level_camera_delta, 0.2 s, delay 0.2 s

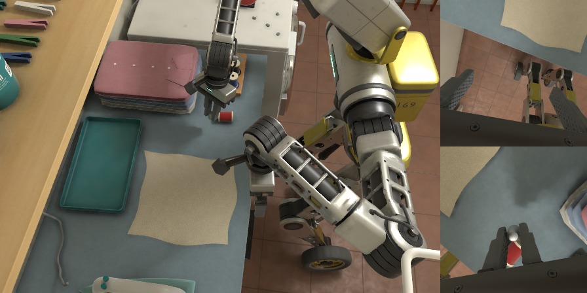R -46 1022 742, -14 98 -17, -75 1 66, 18. L 67 869 428, 0 100 0, 0 0 100, 110. Base. Camera 1089, -2 85 52, 100 2 0

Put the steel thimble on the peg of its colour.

R510462583500509500493 L500500500 B500500500
